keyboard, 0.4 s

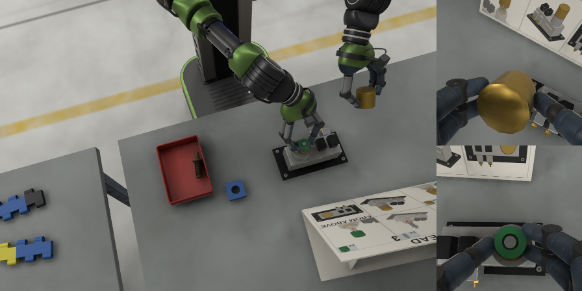R 166 905 326, 20 83 -52, -93 0 -36, 23, tips 0 -20 145, 12 20 147, -12 19 146. L 314 832 421, 38 79 -48, -79 0 -62, 41, tips 0 30 145, 12 -27 145, -12 -28 146. Base. Camera 1044, -6 94 34, 100 6 0

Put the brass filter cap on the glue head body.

R> z20 thumb 0 -11 0 index 0 10 0 middle 0 10 0 L> x15
